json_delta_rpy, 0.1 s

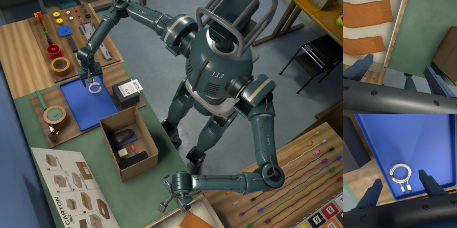R 383 -469 115, -1 0 -100, 95 -32 -1, 79. L 510 256 247, -1 0 -100, -17 -99 0, 110. Base. Camera 742 317 1268, -41 -28 -87, -71 70 11

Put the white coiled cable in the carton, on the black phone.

{"right": {"position": {"x": -2.4, "y": -6.5, "z": -10.5}, "rotation": {"roll": 0.1, "pitch": 0.1, "yaw": 1.5}}}
